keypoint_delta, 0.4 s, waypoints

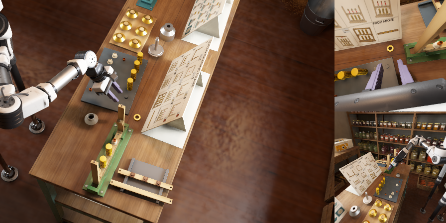R -35 1462 865, 55 82 -17, -29 -1 -96, 35. Base. Camera 2404, 10 87 48, 99 -12 0

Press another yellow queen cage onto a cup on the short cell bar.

R536508608501499504503500503 B500500500
